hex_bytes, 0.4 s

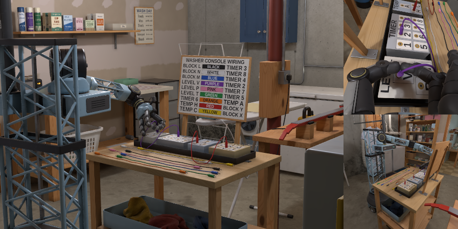R -68 521 2695, 58 59 -56, -63 -10 -77, 0, tips 0 -13 156, 30 109 169, 0 9 158, -30 107 170. Base. Camera 607, 0 16 99, 100 1 0

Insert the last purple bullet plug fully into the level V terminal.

8458087D7800800800DDA8007DD80780086C7AB80083A81080087F79B800800803
